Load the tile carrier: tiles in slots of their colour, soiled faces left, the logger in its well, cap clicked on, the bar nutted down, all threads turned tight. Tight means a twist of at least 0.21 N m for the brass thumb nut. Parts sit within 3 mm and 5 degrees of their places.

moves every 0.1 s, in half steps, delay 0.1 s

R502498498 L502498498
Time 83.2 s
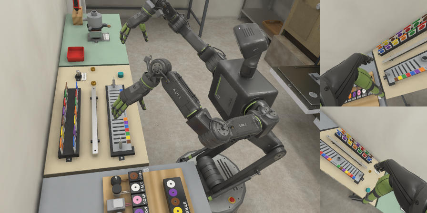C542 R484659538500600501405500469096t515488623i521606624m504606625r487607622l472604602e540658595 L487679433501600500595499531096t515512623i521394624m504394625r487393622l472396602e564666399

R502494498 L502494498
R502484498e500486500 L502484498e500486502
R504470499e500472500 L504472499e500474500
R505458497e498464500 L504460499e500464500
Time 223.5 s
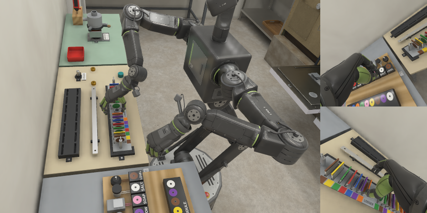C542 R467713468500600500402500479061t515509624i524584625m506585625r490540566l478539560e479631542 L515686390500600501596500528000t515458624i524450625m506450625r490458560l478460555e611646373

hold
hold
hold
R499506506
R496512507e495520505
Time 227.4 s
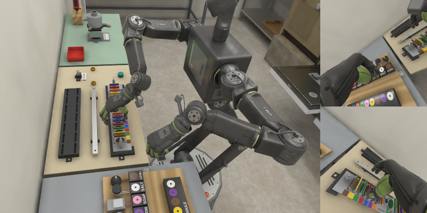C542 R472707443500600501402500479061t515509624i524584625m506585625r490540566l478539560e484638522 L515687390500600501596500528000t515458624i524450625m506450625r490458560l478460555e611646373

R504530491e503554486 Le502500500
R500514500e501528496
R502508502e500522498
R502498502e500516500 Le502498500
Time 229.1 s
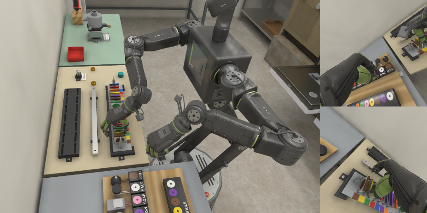C542 R473717438499600500402499480061t515509624i524584625m506585625r490540566l478539560e484657519 L515687390500600501596500528000t515458624i524450625m506450625r490458560l478460555e611647373

R501504506e502518502
R499502506e502514500
hold
R501500504
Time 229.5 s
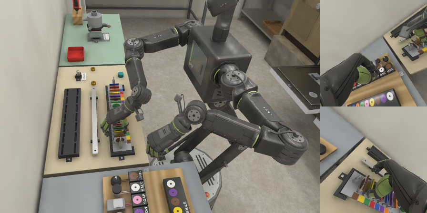C542 R473718439499600500402499480061t515509624i524584625m506585625r490540566l478539560e484661520 L515686390500600501596500528000t515458624i524450625m506450625r490458560l478460555e611646373

hold
hold
hold
R502496502
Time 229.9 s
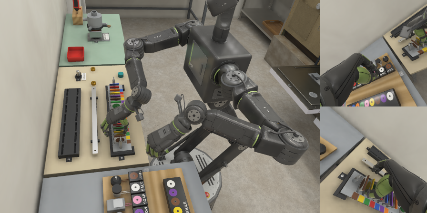C542 R473718439499600500402499480061t515509624i524584625m506585625r490540566l478539560e484661521 L515687390500600501596500528000t515458624i524450625m506450625r490458560l478460555e611646373

R502494502
hold
R502494502
R502492500
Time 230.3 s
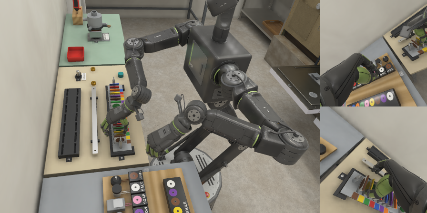C542 R473718439499600500402499480061t515509624i524584625m506585625r490540566l478539560e484661521 L515687390500600501596500528000t515458624i524450625m506450625r490458560l478460555e611646373

R502488500
R502484502
R502480502
R500482502
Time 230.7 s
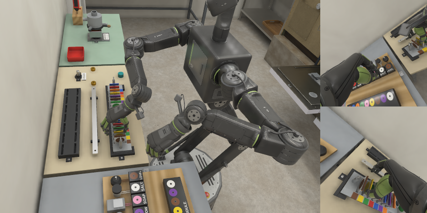C542 R473715439499600500402499480061t515509624i524584625m506585625r490540566l478539560e484660521 L515687390500600501596500528000t515458624i524450625m506450625r490458560l478460555e611646373

R502488502
hold
hold
hold
R492466519500502500500t500506500i500489500m500489500
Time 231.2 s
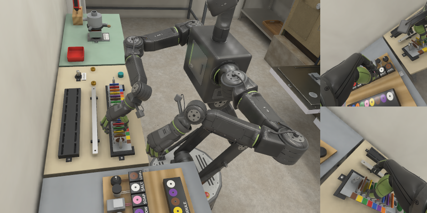C542 R473713439499600500402499480061t515509624i524584625m506585625r490540566l478539560e484659521 L515687390500600501596500528000t515458624i524450625m506450625r490458560l478460555e611646373

R480438539500504500500
R459452571500506500500t500505500i500495500m500495500
R443482601500506500500t500504500i500498500m500498500
R434496615500504500500t500504500
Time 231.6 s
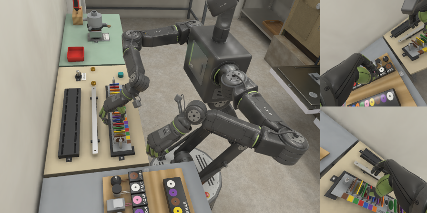C542 R468705447499600501402499483046t515514624i524575625m506575625r490540566l478539560e480654529 L515687390500600501596500528000t515458624i524450625m506450625r490458560l478460555e611646373

R436498616500504500500t500504500e483502607
R437498612500504500500t500501500r500500499l501500499e492502604
R437498612500504500500i500499500m500499500e500502602
R437496612500504500500t500501500i500500501m501500500
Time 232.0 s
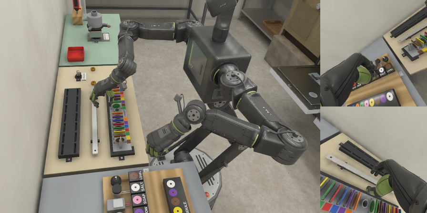C542 R453705472499600500401499486041t515518624i524574625m506574625r490540566l479539560e476653553 L515687390500600501596500528000t515458624i524450625m506450625r490458560l478460555e611647373

R437498614500504500500i500500501
R437500614500504500500t500501500r500500501l500500501
R437498614500504500500t500501500i500500499
R437498614500506500500
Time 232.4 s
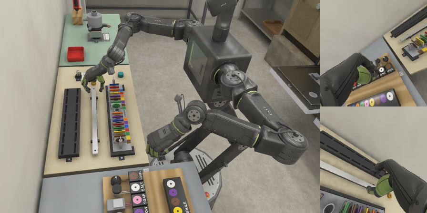C542 R438705496499600500401500489040t515519624i524574626m507574625r491540566l479539559e479653576 L515687390500600501596500528000t515458624i524450625m506450625r490458560l478460555e611646373

R437498614500506500500
R437498612500504500500m499500500
R437498614500504500500
R437502614500504502500
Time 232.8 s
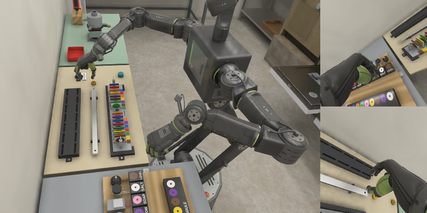C542 R424705521500600500400500493040t515519624i524574625m507574625r491540566l479539560e485652591 L515686390500600501596500528000t515458624i524450625m506450625r490458560l478460555e611646374

R437508612500504502500
R440528606500504500500
R446548599502504500500
R456558579
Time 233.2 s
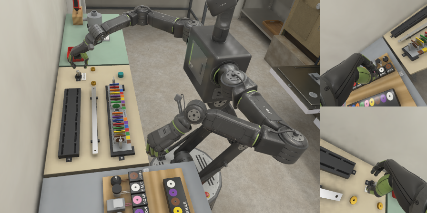C542 R409708545500600500400500495040t515519624i524574625m506574625r491540566l479539560e490654599 L515686390500600501596500528000t515458624i524450625m506450625r490458560l478460555e611646373

R468554557
R486534530
R498512508
R502500498
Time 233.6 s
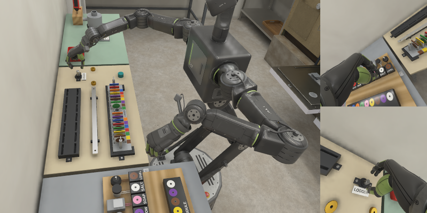C542 R402719558500600500400500496040t515519624i524574625m506574625r491540566l479539560e491658599 L514686390500600500596500528000t515458624i524450625m506450625r490458560l478460555e611646373

hold
hold
hold
hold
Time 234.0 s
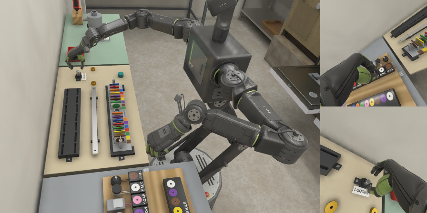C542 R402720558500600501400500496040t515519624i524574625m506574625r491540566l479539560e491658599 L515686390500600500596500528000t515458624i524450625m506450625r490458560l478460555e611646374

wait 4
R508506500t500505500i500496500m500496500
R510516500498500500500
R508520502t500505500i500496500m500496500
R504518501t499504500i500496500m500496500
